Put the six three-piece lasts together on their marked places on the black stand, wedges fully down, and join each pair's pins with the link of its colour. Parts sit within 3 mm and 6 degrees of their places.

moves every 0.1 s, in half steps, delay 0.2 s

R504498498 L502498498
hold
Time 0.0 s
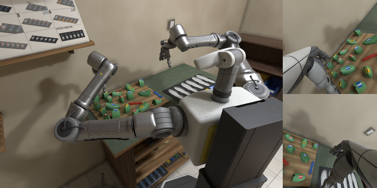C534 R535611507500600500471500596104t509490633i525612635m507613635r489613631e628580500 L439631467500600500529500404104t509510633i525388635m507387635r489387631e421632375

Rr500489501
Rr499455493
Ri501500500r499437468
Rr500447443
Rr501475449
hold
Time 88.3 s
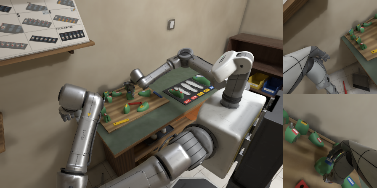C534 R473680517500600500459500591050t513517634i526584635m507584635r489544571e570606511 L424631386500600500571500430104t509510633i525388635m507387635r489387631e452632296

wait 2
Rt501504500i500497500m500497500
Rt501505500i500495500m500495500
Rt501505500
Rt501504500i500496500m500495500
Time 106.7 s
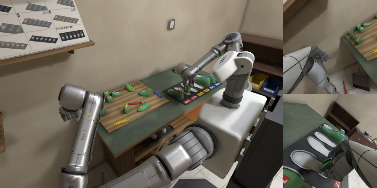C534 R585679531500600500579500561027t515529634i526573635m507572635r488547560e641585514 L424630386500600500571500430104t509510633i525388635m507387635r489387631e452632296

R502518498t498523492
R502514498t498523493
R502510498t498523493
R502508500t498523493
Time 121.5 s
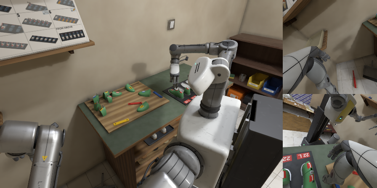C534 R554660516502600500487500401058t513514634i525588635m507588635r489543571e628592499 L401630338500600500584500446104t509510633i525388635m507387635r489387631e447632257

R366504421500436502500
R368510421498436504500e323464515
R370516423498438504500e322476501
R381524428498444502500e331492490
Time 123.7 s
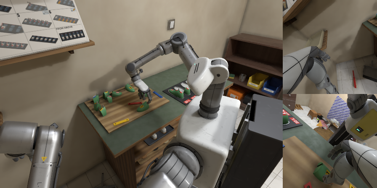C534 R500671485500600500569500428058t513514634i525588635m507588635r489543571e555580505 L401631338500600500584500446104t509510633i525388635m507387635r489387631e447632257

R502548500e476522502
R502550500
R502540500
R504532500
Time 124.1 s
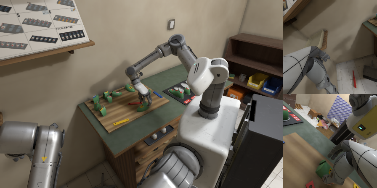C534 R500678485500600500569500428058t513514634i525588635m507588635r489543571e553583505 L401631338500600500584500446104t509510633i525388635m507387635r489387631e447632257

R504520500
hold
hold
hold
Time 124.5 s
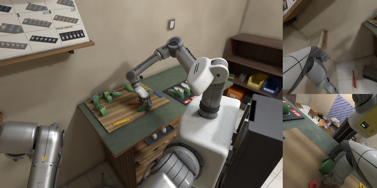C534 R500685485500600500569500428058t513514634i525588635m507588635r489543571e551587506 L401631338500600500584500446104t509510633i525388635m507387635r489387631e447632257

hold
Rt500502500i500498500m499498500
Rt501505500i500495500m500495500
Rm500495500
Rt501504500i500495500m500495500
Rt501504500i500495500m500495500
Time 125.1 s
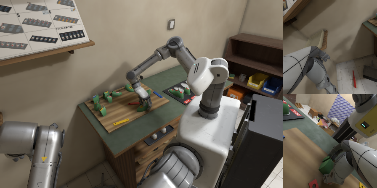C534 R500684485500600500569500428052t513517634i525585635m507585635r489543571e551587506 L401631338500600500584500446104t509510633i525388635m507387635r489387631e447632257

Ri500495500m500495500
Rt500504500i500498500m500498500
Rt501517497i499494499m500494498r500500498
Rt502528493i499488497m499489496r500500497
Rt503531492i499486497m499486496r500500497
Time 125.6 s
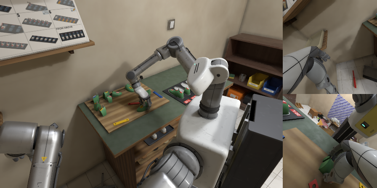C534 R500684485500600500569500428046t513518634i525581636m507581636r489543571e551587506 L401631338500600500584500446104t509510633i525388635m507387635r489387631e447632257

R502496500t503532491i499483496m499484495r500500497
R502478502t503531491r500500497
R508456505500502500500t503531491r500500497e512476495
R532428522500514500500t503531491r500500497
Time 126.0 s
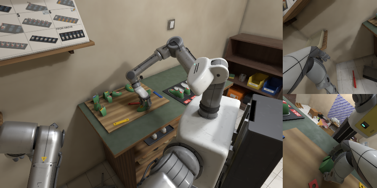C534 R500684485500600500569500428042t514521634i526580635m507580635r489543567e551587506 L401631338500600500584500446104t509510633i525388635m507387635r489387631e447632257

R557412542500528500500t502531491r500501497
R589422566500544500500t502531491r500501497e629476513
R608444581500556500500t502531491r500501497e645490510
R619464590498562498500t502531491r500501498e651506503
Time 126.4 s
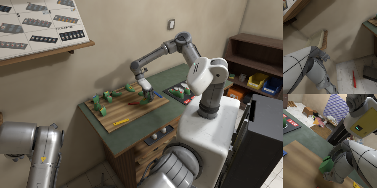C534 R508669491499600501559501419042t514521634i526580635m507580635r489544563e563580507 L401631338500600500584500446104t509510633i525388635m507387635r489387631e447632256

R621476592498562498500t502531491e646520496
R623486594500564498500t502531491r500502499e639528486
R625494593500564498500t502531491
R625498593500564498500t502531491
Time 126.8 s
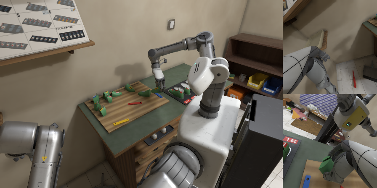C534 R532662510499600500519500402042t514521634i526580635m507580635r489545561e595581507 L401630338500600500584500446104t509510633i525388635m507387635r489387631e447632256

R625500593500564498500t502531491
R623504594502564498500t502531491
R621510594502564498500t502531491
R621518592502564498500t502531491
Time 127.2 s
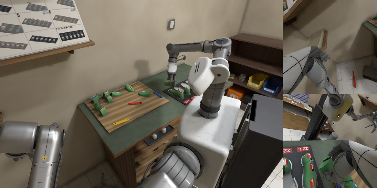C534 R557662529499600499473499404042t514521634i526580635m507580635r489547560e621589502 L401630338500600500584500446104t509510633i525388635m507387635r489387631e447632257

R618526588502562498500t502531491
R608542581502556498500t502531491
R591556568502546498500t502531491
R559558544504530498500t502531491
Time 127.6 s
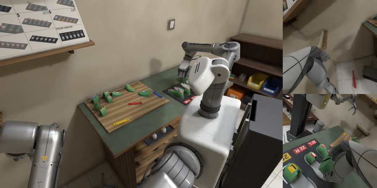C534 R582667548499600499434499425042t514521634i526580635m507580635r489547560e633594497 L401630338500600500584500446104t509510633i525388635m507387635r489387631e447632257

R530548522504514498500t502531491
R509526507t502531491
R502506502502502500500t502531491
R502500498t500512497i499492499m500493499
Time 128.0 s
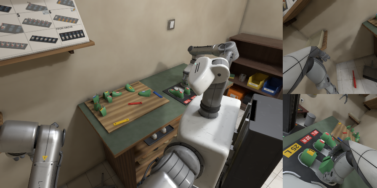C534 R592678556500600499421499439029t515530633i526575634m506575633r489547560e630594498 L401630338500600500584500446104t509510633i525388635m507387635r489387631e447632257

Rt498501501m500497501
Rt497493504i500498501m500500502r500499501
Rt496487505i501502501m500504503r500499502
R502500500t496485505i501504501m501506502r500499503
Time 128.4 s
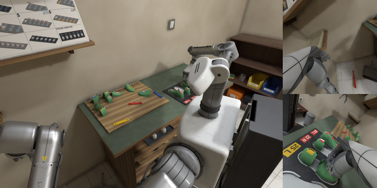C534 R592678556500600500420500439000t519551627i524565633m506563631r489547560e630594499 L401630338500600500584500446104t509510633i525388635m507387635r489387631e447632257

R502484498t496484504i501507501m501508502r500499504
R500458496t497483503i500512502m501512502r500499506
R487420491t497482502i500514501m500514501r500499506
R473392484i500511501m500511501r500499506
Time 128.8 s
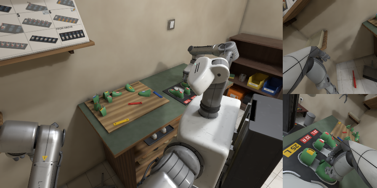C534 R592676556500600500420500439020t516534632i525570634m507571634r489545564e630594498 L401630339500600500584500446104t509510633i525388635m507387635r489387631e447632257

R446386472
R419400460
R392424449t500499500
R380450442
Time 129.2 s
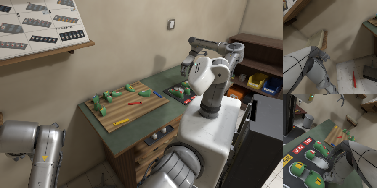C534 R584656552500600500420500439048t513519634i525583636m507583635r489544571e637594494 L401630338500600500584500446104t509510633i525388635m507387635r489387631e447632257

R371472437
R371486435
R371494435
R371498435
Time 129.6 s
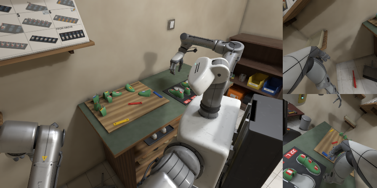C534 R559647541501600500421501439049t513518634i525583636m507583635r489544571e635593495 L401630338500600500584500446104t509510633i525388635m507387635r489387631e447632257

R373500437
R384504442
R413506456
R444506472e463486513
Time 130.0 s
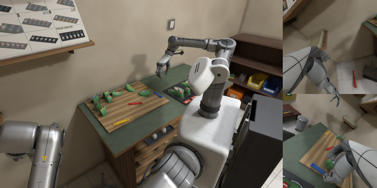C534 R533647528501600500421501439049t513518634i525583636m507583635r489544571e625589500 L401630338500600500584500446104t509510633i525388635m507387635r489387631e447632257

R475504486
hold
hold
hold
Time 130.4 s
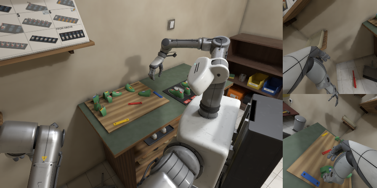C534 R522648523501600500421500439049t513518634i525583636m507583635r489544571e617587503 L401630338500600500584500446104t509510633i525388635m507387635r489387631e447632257

hold
hold
R500498498
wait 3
R498486498t500501500i500499500m500499500
R488474497500504500500t500506499i500496499m500497499r500500499
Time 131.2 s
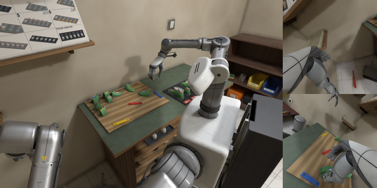C534 R522648523500600500421500439049t513518634i525583636m507583635r489544571e617587503 L401630338500600500584500446104t509510633i525388635m507387635r489387631e447632257

R458476495500518500500t500501500i500498500m500499500r500499500
R421486494500534500500t500504500i500498500m500498500
R385492492502548500500t500509499i500495499m500495499r500500498
R361494490502558500500t500499500i500501500m500499500r500501500e415470516
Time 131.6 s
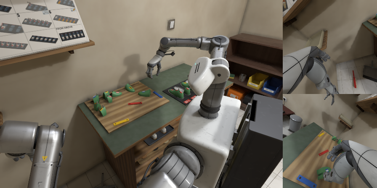C534 R516644523500600500416500446044t514521633i525581635m507582635r489543571e615586503 L401630338500600500584500446104t509510633i525388635m507387635r489387631e447632257

R349496487502564502500i500502500r500500501e397462511
R347496487502566504500e384460504
R347498487502566504500e371460497
R347500487502564504500e357460486
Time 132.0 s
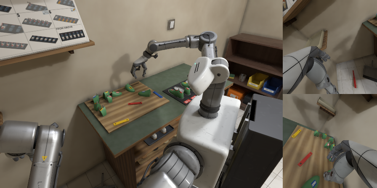C534 R488644521502600499401502485043t514521634i525581635m507580635r489543571e598580507 L401631338500600500584500446104t509510633i525388635m507387635r489387631e447632257

R347508489504564504500
R347518489504564504500
R351532488504564504500
R359550490502560504500e330524450
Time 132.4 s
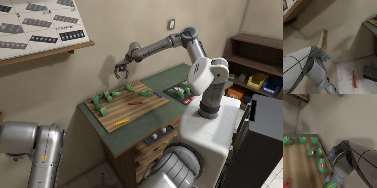C534 R456645519502600499405502531044t514520634i525581635m507581635r489543572e570572504 L401631338500600500584500446104t509510633i525388635m507387635r489387631e447632257

R383576492502550504500
R411592494504538502500
R450586498504524502500
R480562499
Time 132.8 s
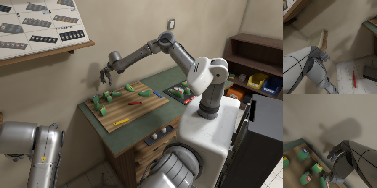C534 R429657517501600498424502565044t514520634i525581635m507581635r489543572e537576495 L400631338500600500584500446104t509510633i525388635m507387635r489387631e447632257

R498532500
R504510500
Re492500495
hold
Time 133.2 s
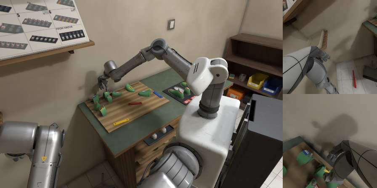C534 R424668517501600500429501570044t514520634i525581635m507581635r489543572e526585493 L401630338500600500584500446104t509510633i525388635m507387635r489387631e447632256

hold
hold
hold
R504498502
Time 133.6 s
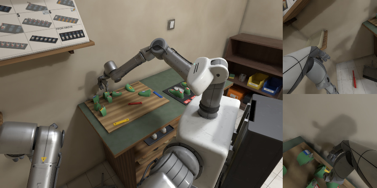C534 R424668517501600500429500570044t514520634i525581635m507581635r489543572e526584492 L401631338500600500584500446104t509510633i525388635m507387635r489387631e447632256

R506498504
hold
hold
R502498500
